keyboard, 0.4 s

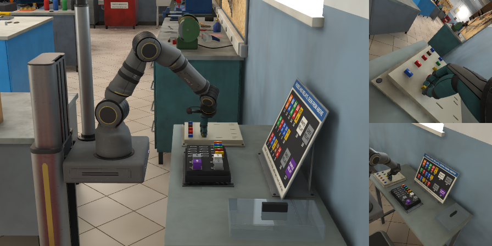R 83 665 1885, -1 100 0, 1 0 100, 3, tips 13 32 105, 21 47 105, 6 47 105. Base. Camera 681, 0 31 95, 100 -1 0

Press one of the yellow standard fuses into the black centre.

> r31 s38 x3 thumb 2 11 -4 index -2 -2 -1 middle -1 -2 -2
